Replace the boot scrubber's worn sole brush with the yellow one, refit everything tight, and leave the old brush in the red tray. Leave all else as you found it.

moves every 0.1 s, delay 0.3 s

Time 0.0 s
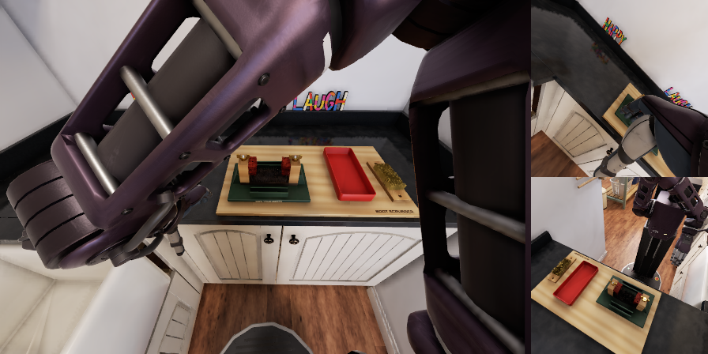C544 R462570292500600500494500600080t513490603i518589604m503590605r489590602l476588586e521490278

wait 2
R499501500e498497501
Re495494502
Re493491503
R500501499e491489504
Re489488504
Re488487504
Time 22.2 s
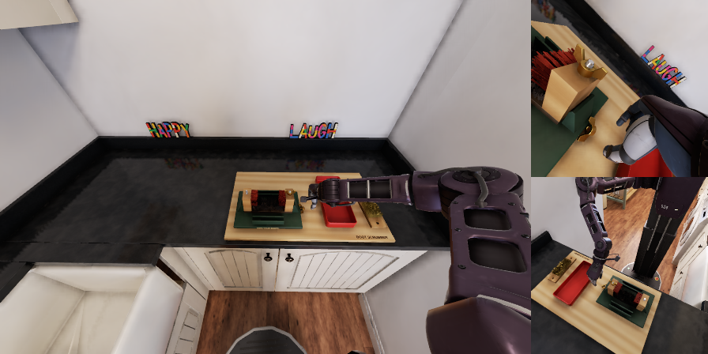C544 R542638354500600500500500600022t513515605i513563606m505536562r491533555l482533550e586557293

R491513493
R495513496
R498510499
R499507500
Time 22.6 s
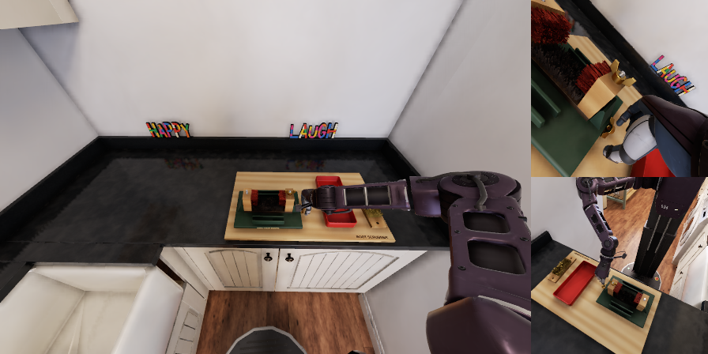C544 R535640348500600500491500600022t513515605i513563606m505536562r491533555l482533550e586560293

R501504500
R502502500
R504500501
R504500501
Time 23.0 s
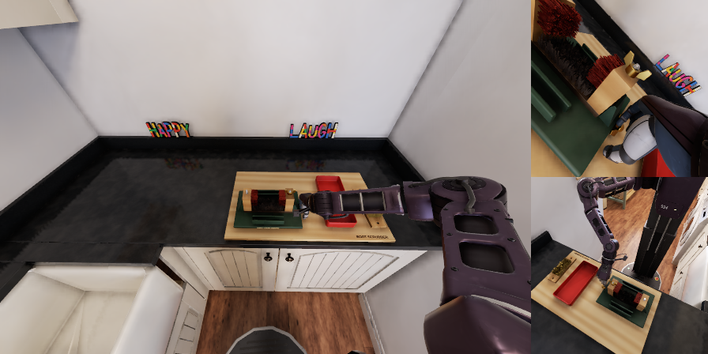C544 R534644348500600500490500599022t513515605i513563606m505536562r491533555l482533550e585563294

R505500501
R505500501
R504499501
R503498501
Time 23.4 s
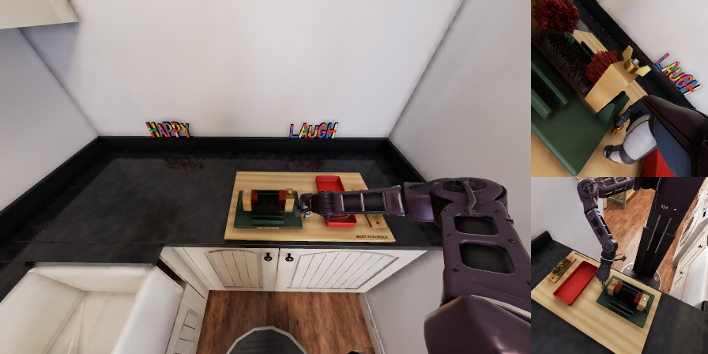C544 R536645348500600500490500599022t513515605i513563606m505536562r491533555l482533550e585564293

R502494502
R502489504
R502487510
R503488515
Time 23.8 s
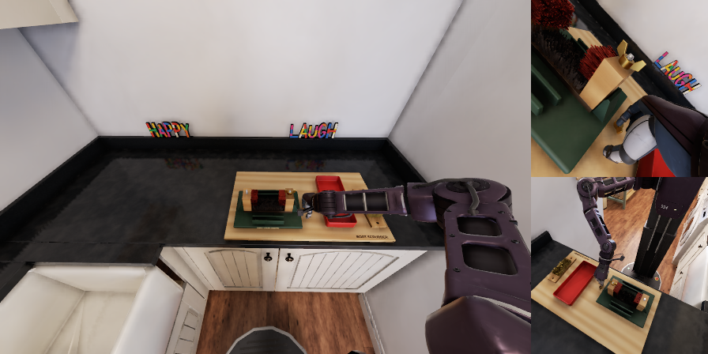C544 R538645349500600500490500599022t513515605i513563606m505536562r491533555l482533550e586563293

R502492515
R501496510
R500498504
hold
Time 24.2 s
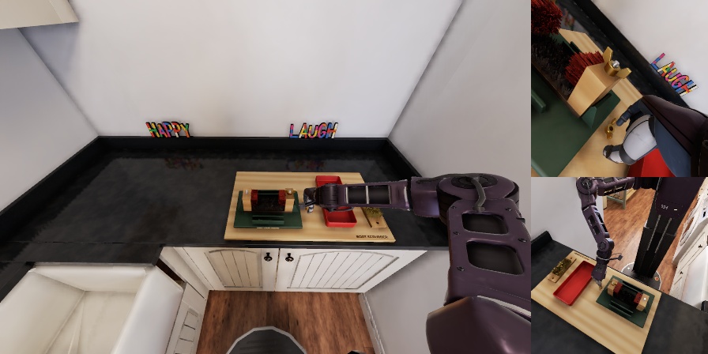C544 R539640353500600500490500599022t513515605i513563606m505536562r491533555l482533550e586560293

R499499499
hold
hold
R496502503500507500500
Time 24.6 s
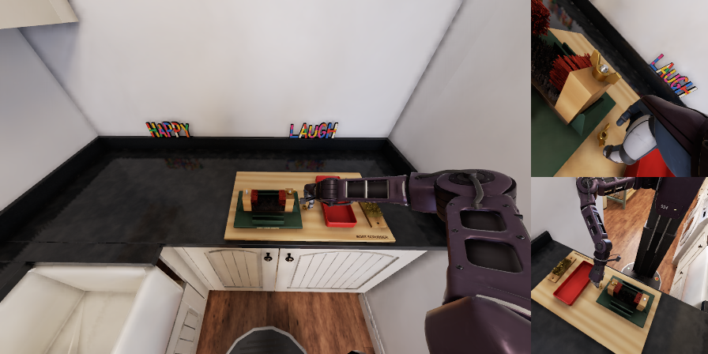C544 R540639356500600500490500599022t513515605i513563606m505536562r491533555l482533550e585559294

R494506506500514500500
R494509506500517499500
R496511504500517499500
R499511501500516500500
R501511500500515500500
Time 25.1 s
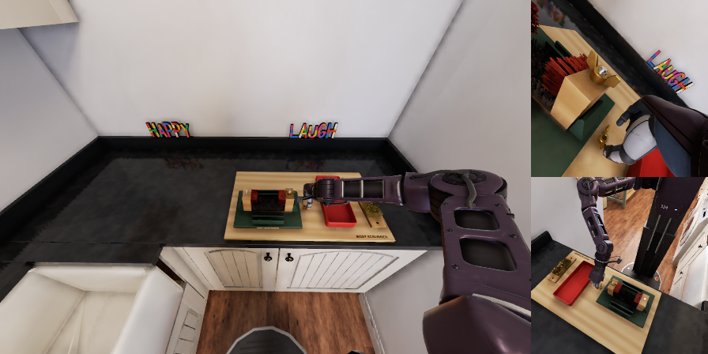C544 R539641357500600500499500600022t513515605i513563606m505536562r491533555l482533550e583561296

R502508499500509500500
R502505500
R505502500
R507501500
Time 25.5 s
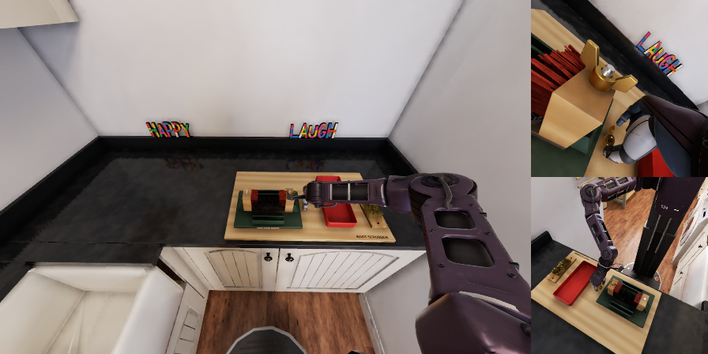C544 R539645358500600499522501598022t513515605i513563606m505536562r491533555l482533550e578566298

R508500500
R507499501
R507499503e501496500
R507499504
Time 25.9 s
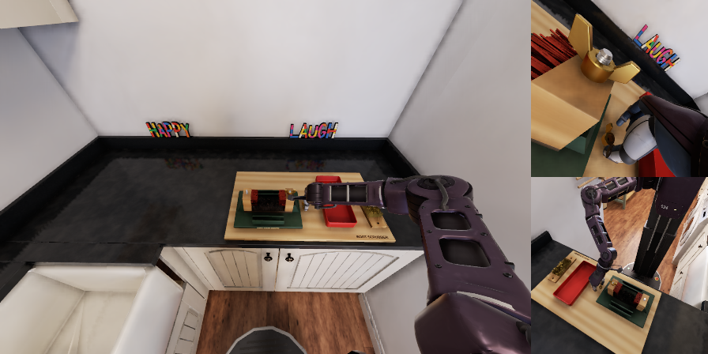C544 R541647359500600499524501597022t513515605i513563606m505536562r491533555l482533550e579567298

R504497501
R501494497
R498488495500497500500
R496484494500493500500
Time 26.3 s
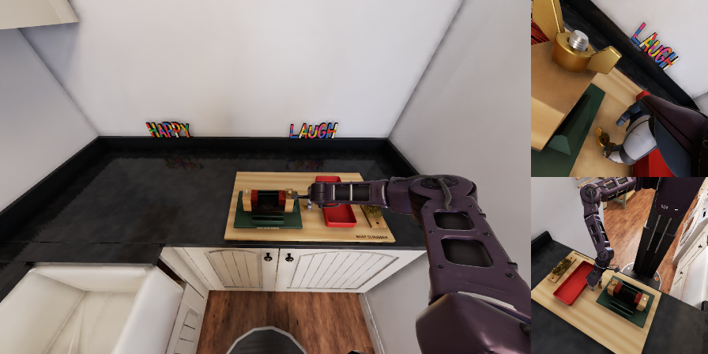C544 R544647360500600499524501597022t513515605i513563606m505536562r491533555l482533550e579566298

R493482493500488500500
R491484494501487500500
R493490496500491500500
R497495498
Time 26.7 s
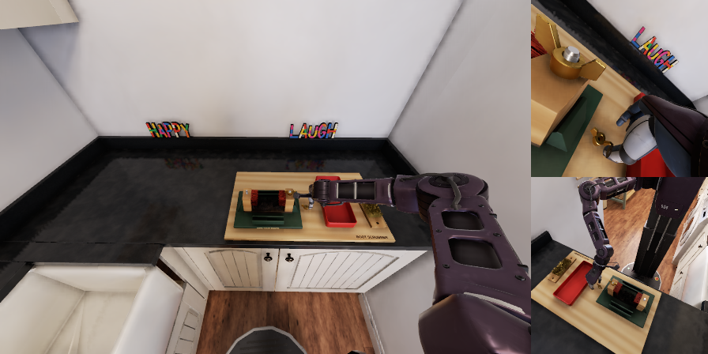C544 R544643359500600499520501598022t513515605i513563606m505536562r491533555l482533550e581563296

hold
hold
R498487498t500498500i500502500
R496472497501499500500
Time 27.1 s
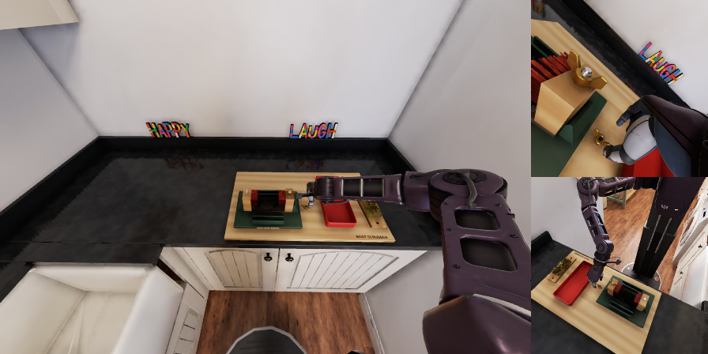C544 R542639357500600500507500600022t513515605i513563606m505536562r491533555l482533550e584560295

R492459495
R487455492500499500500
R480456487
R473461483500499500500e496478502
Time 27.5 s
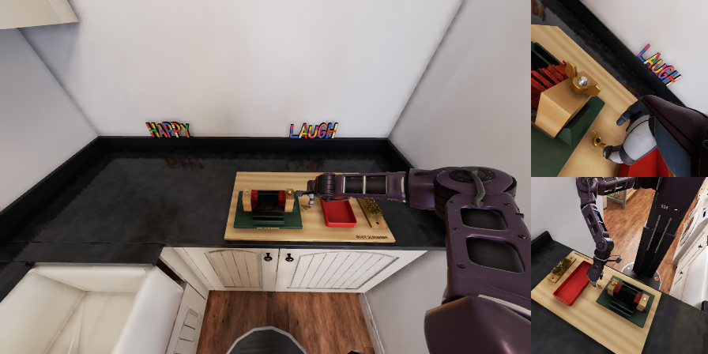C544 R541634357500600500507500600024t513514605i513565606m505536562r491533555l482533550e585558294

R466471478500498500500e492482505
R463481477
R468495479
R476504485
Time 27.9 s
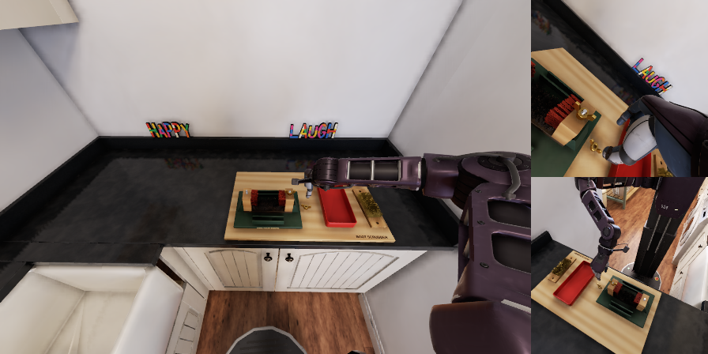C544 R534617353500600500506500600025t513513605i513565606m505536562r491533555l482533550e586549294

R487508492500499500500
R495507497
hold
R499502499
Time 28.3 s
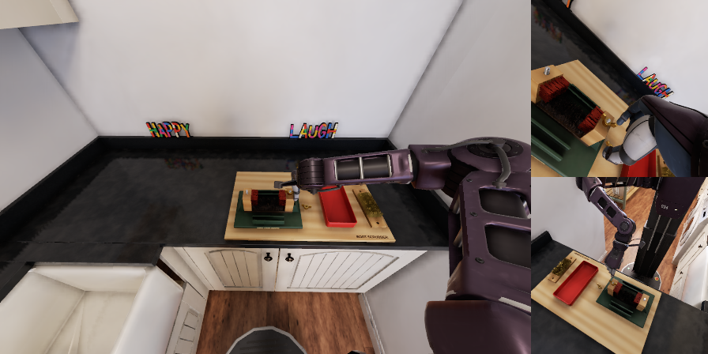C544 R522613345500600500505500600025t513513605i513565606m505536562r491533555l482533550e581546298

hold
hold
R499500499
hold
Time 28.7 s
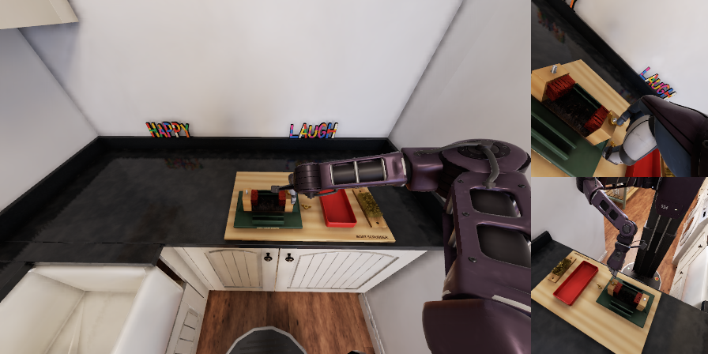C544 R521615345500600500504500600025t513513605i513565606m505536562r491533555l482533550e580547298

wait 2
R500511498
R501520497
R506518500499500500500
R510507504
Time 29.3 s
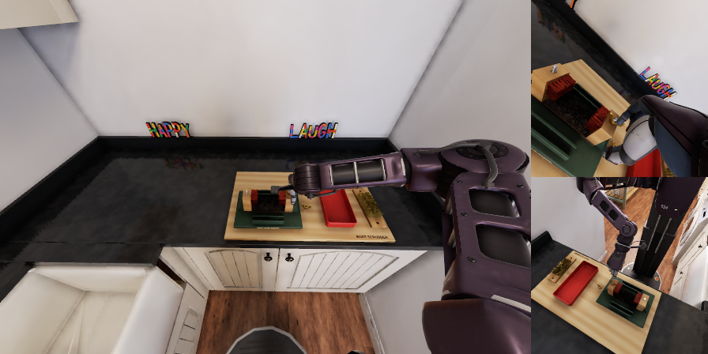C544 R521616345500600500504500600025t513513605i513565606m505536562r491533555l482533550e580548298

R511501508
R508499510
R503499513
R497500516i499504499
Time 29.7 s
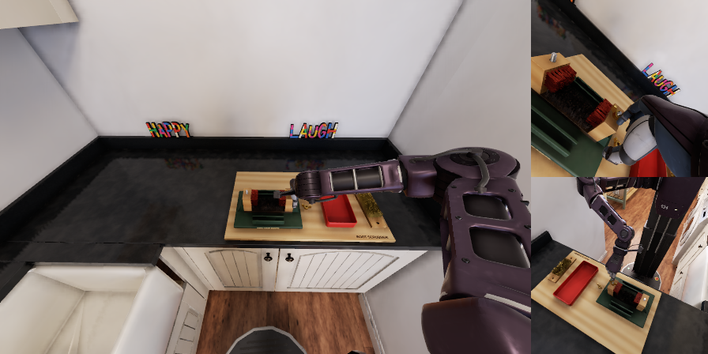C544 R523622345500600500504500600025t513513605i513565606m505536562r491533555l482533550e581551298

R490500514
R485500509i499506500
R482500502i500506500
R481499496
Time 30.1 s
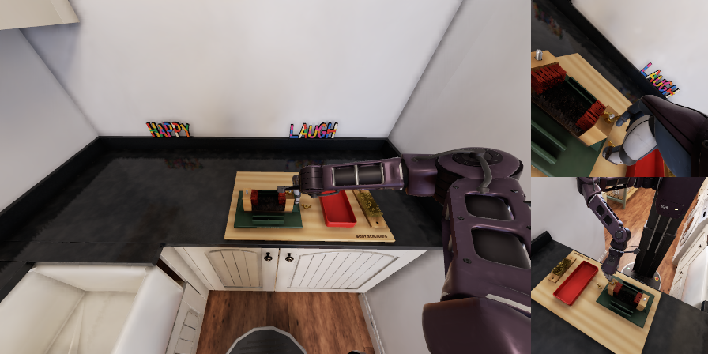C544 R525621350500600500504500600023t513513605i513561605m505536562r491533555l482533550e580551299

R484499490
R487499485e494498503
R494499482i501498501
R501499480i502495501
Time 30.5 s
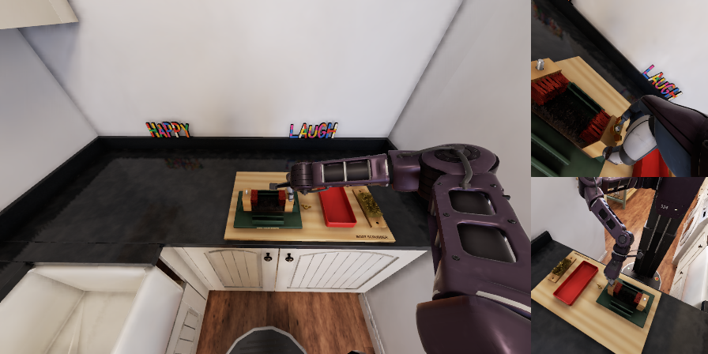C544 R519621352500600499504501600026t513513605i512568605m505536562r491533555l482533550e575551301

R508499483i502493501
R513499487i501490500
R516500494i500490500
R518500500i499491499
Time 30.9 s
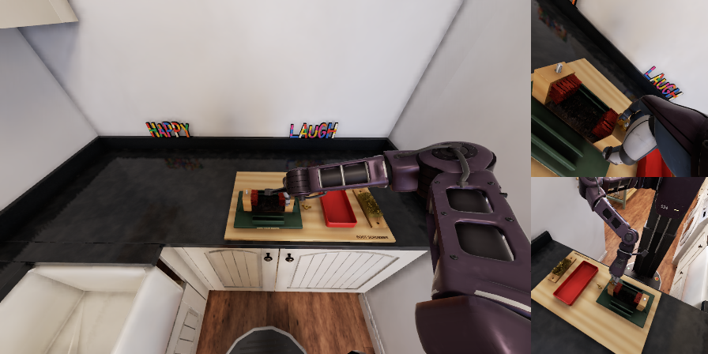C544 R517621346500600500504500600029t513513605i512574605m505536562r491533555l482533550e576551301

R515500508
R511499513500501499500
R505500516i499501500
R498500517i499504500
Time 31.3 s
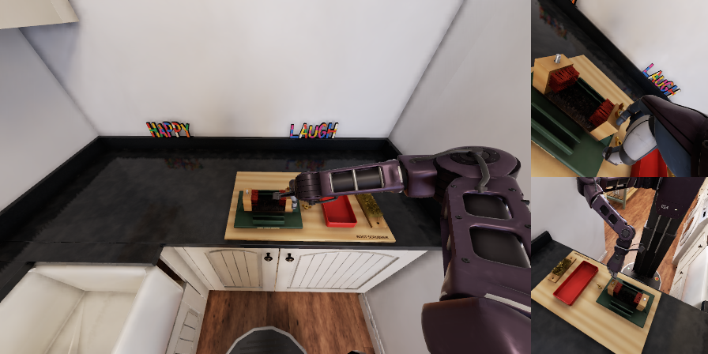C544 R523621344500600500503500600024t513513605i514563606m505536562r491533555l482533550e581551298

R491500515i498506500
R486500511i499507501
R483500505i499508501
R481500498i500507501
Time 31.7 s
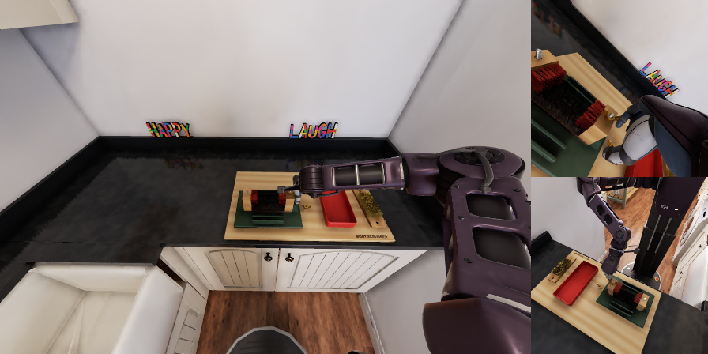C544 R525621350500600500504500600022t513513605i513558605m505536562r491533555l482533550e580550298

R483500491
R486499486
R492499482
R498499481i502497500
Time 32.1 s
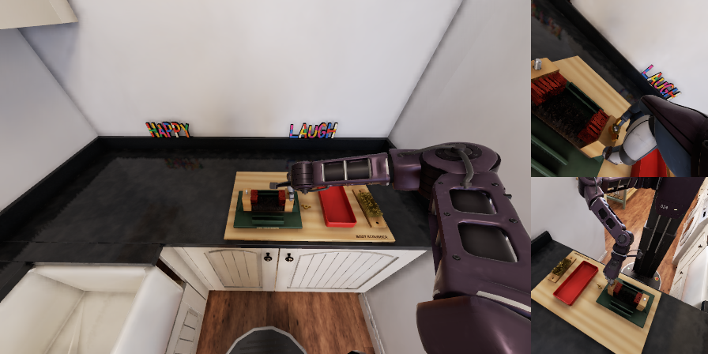C544 R520621352501600500504500600025t513513605i511566605m505536562r491533555l482533550e575551301

R506499482i502494500
R511499485i502492500
R516499491i501490499e514497491
R518499498i500491499e514495491
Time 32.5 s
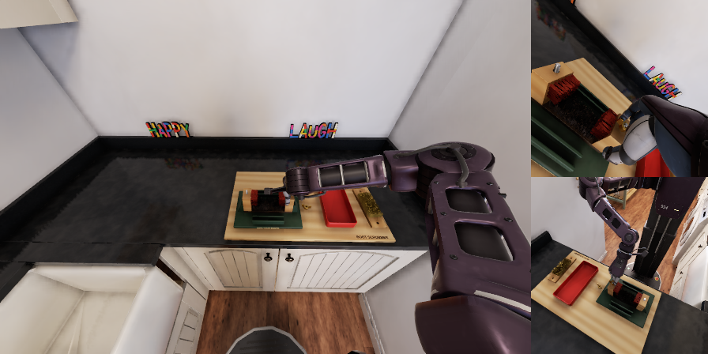C544 R517621347500600500504500600029t513513605i512573605m505536562r491533555l482533550e575551301

R516500505i499494499
R513500510
R507500508i498500500
R503500504i498503501
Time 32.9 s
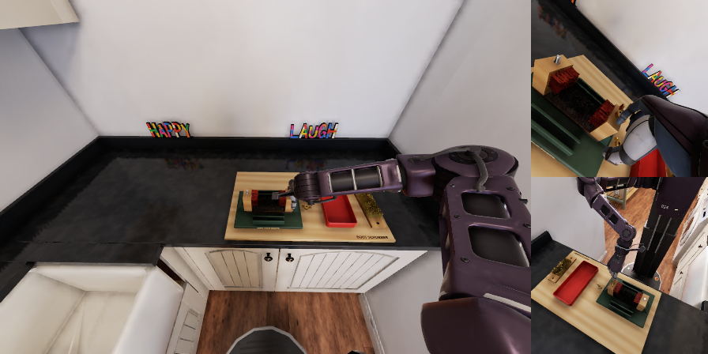C544 R522621344500600500504500600024t513513605i515564605m505536562r491533555l482533550e581550298

Ri498504501
Ri498505501
Ri499505500
R499500502i499505500
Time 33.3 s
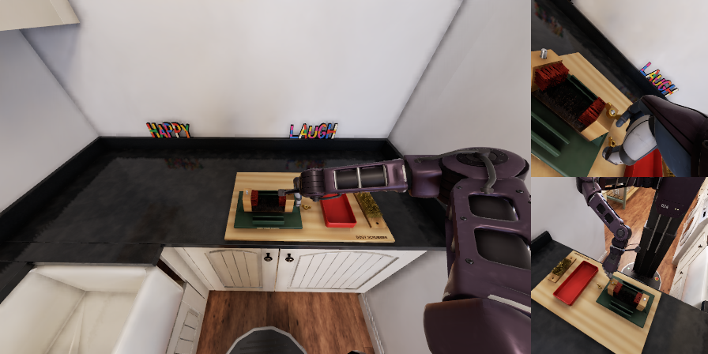C544 R526621347500600500504500600022t513513605i513560605m505536562r491533555l482533550e582550297

R498500508i499505500
R496500513i499505500
R491500514i500505500
R486500511i500505500
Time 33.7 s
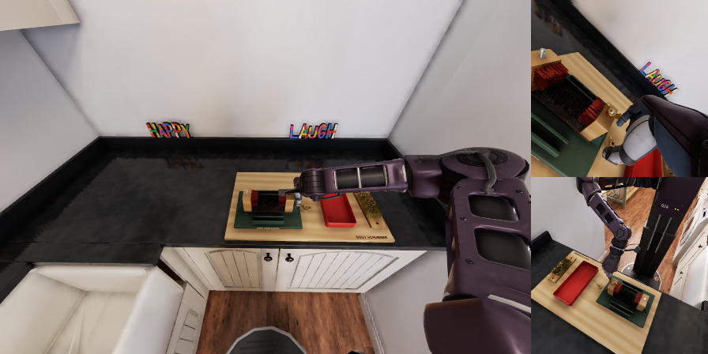C544 R526621347500600500504500600024t513513605i512563605m505536562r491533555l482533550e582550297

R482500505i500505500
R481500499
R483499492i501503500
R486499487i502500500
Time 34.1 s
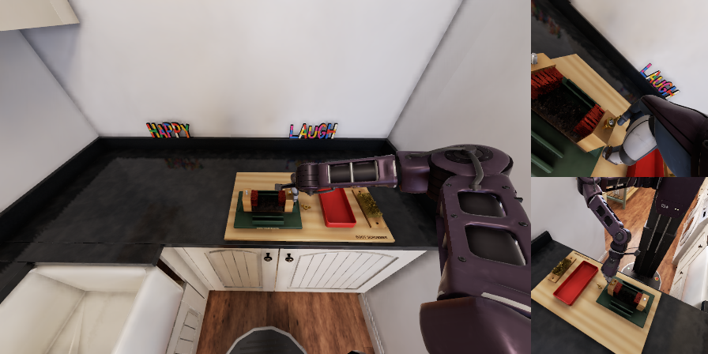C544 R523621352500600500504500600025t513513605i512565605m505536562r491533555l482533550e578551300

R492499482
R498499481i502495501
R505499482i502493501
R511499486i501491500
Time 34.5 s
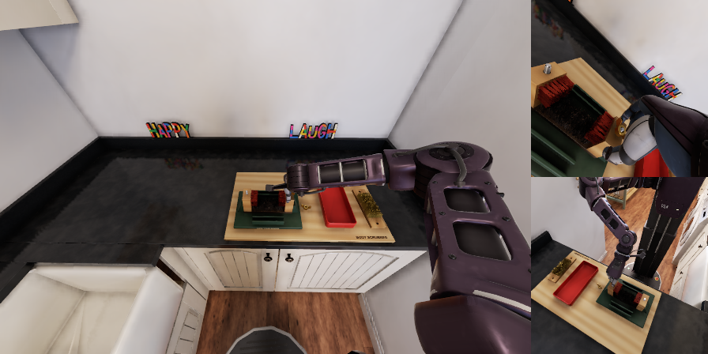C544 R517622350501600500505500600028t513513605i511571605m505536562r491533555l482533550e574551302

R516499491i500490500
R518499497i499491499
R516499505i499494499
R513500511
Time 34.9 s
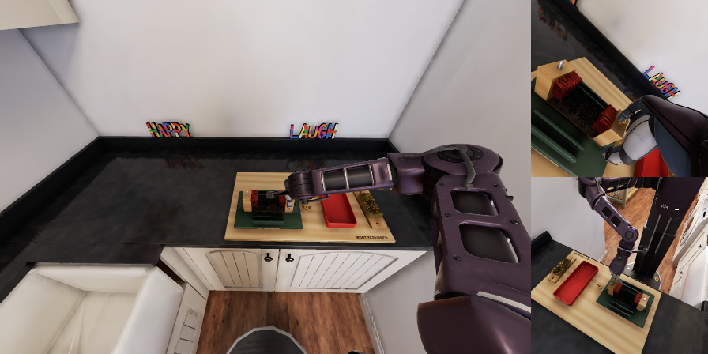C544 R519621344500600500504500600028t513513605i514571606m505536562r491533555l482533550e578551300

R507500515i499500500
R501500516i498503501
R494500516i498505501
R488501513i498506501e486499509
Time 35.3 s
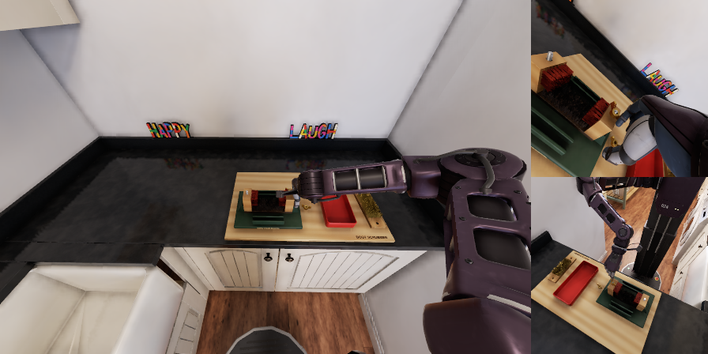C544 R525621346500600500504500600022t513513605i514560605m505536562r491533555l482533550e582551297

R483500507i499507500e485497509
R481500501i500507500
R481499494i500506500
R484498488i501504500
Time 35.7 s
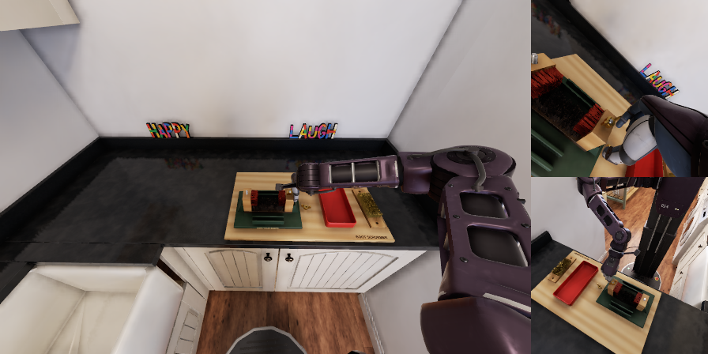C544 R524621352500600500504500600022t513513605i512560605m505536562r491533555l482533550e578551300

R489499483
R496499481i502498500
R503499482i502494500
R509499484i502492500
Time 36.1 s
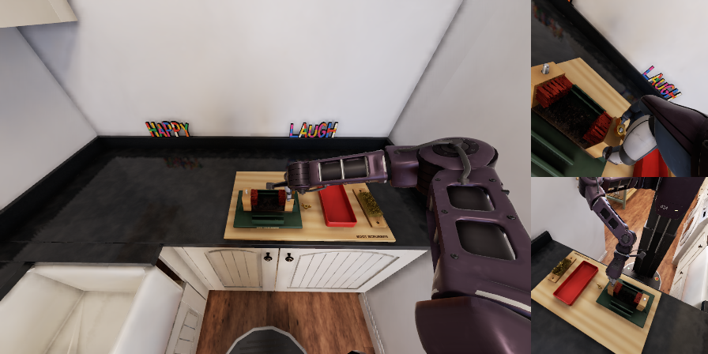C544 R518620350501600500505500600028t513513605i511570605m505536562r491533555l482533550e574549302

R514499488i501490500
R517499495i500489500
R517499502i499492500
R514500509
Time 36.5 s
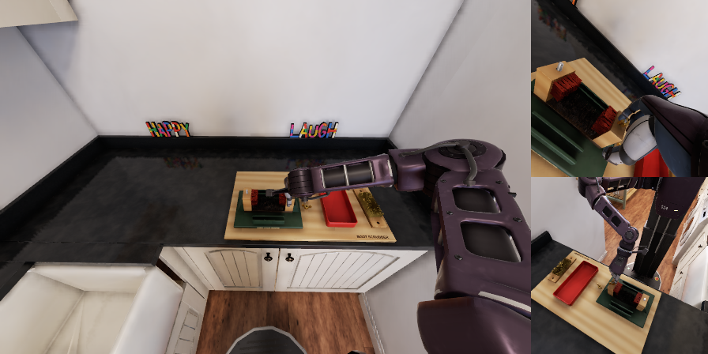C544 R518620344500600500504500600029t513513605i514572605m505536562r491533555l482533550e577549300

R509500514i498499500
R503500516i498502500
R496500516i498504500
R489501513i499504500
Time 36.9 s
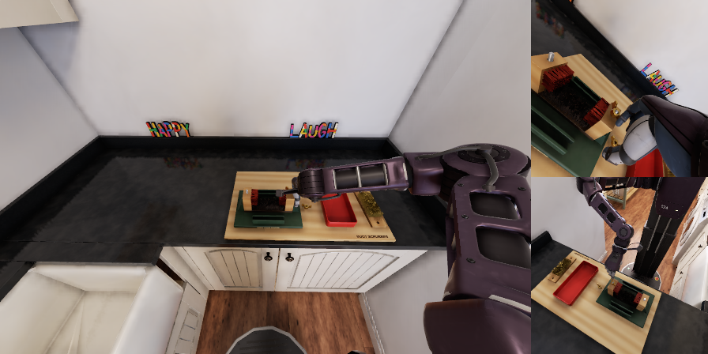C544 R525620345500600500504500600023t513513605i514560605m505536562r491533555l482533550e581549298

R484500508i500504500
R482499501
R483498495
R486499492
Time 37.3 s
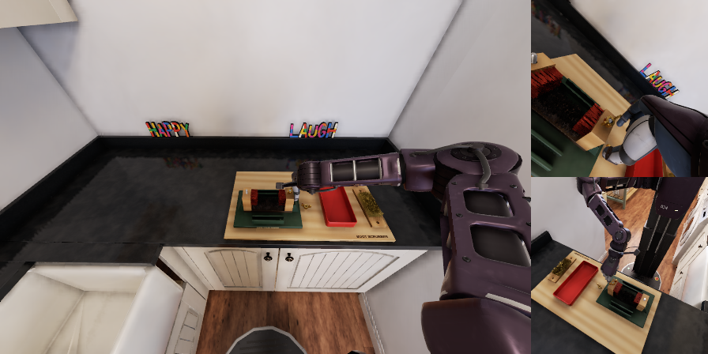C544 R524620352500600500504500600024t513513605i512563605m505536562r491533555l482533550e578549299

R492499494
R497500497
hold
hold
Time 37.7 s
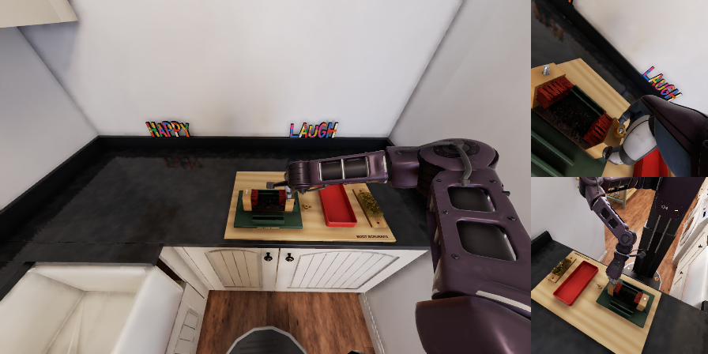C544 R518620351500600500504500600025t513513605i512565605m505536562r491533555l482533550e574549302

R501500505t500503500i500498500
R504501511t500505500i500495500
R508503512t500505500
R510503508i501497500e504499498
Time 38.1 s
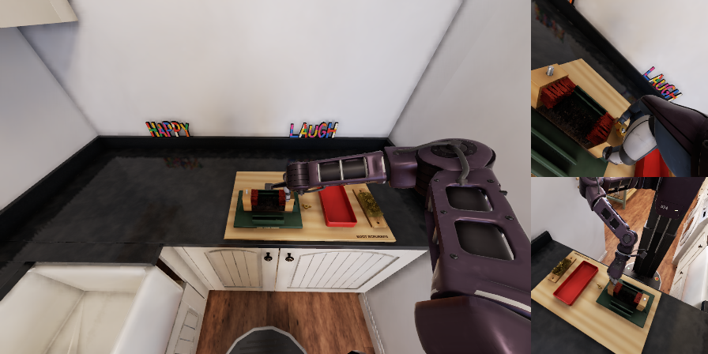C544 R517620351500600500504500600025t513513605i512565605m505536562r491533555l482533550e574550302

R508502503t500508498i501493499m500500499r500501499l500500499
Rt500503500i500497500m499500500r500501500l501500500
R499501499t500507499i500493499m500500499r500500499l500500499
Rt500497501i500503501m500500501r500500501l500500501
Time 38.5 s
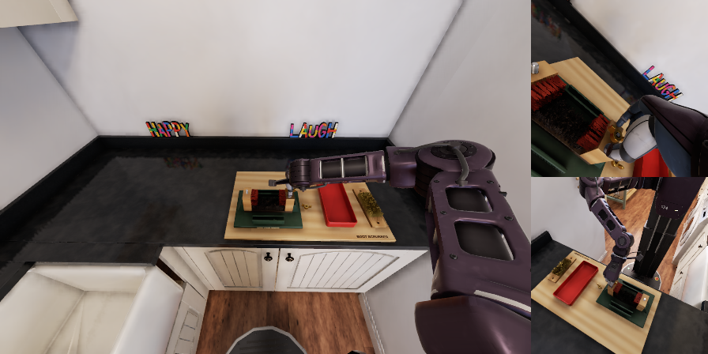C544 R520621355500600499504501600018t513518605i513561605m505536562r491533555l482533550e575550302

hold
hold
Rt500505500i500495500
hold
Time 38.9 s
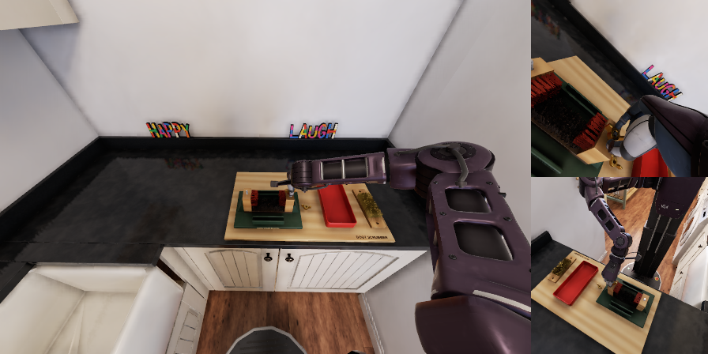C544 R521622355500600500504500600010t513523604i513556605m505536561r491534555l482533549e575551302

Rt500506500i500494500
Rt500505500i500494500
Rt499500500i500494500
Rt500503499i500496499
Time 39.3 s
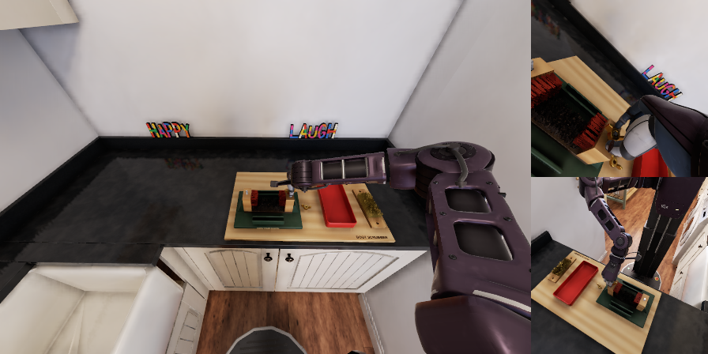C544 R521622355500600500504500600010t513524605i513556606m505536562r491534555l482533550e575551302

Rt501509497i501492497m500500499r500500499l501500499
Rt502516495i502488495m500500497r500500497l501500498
R499497499t502517495i503486495
R499487499m500500497l501500498
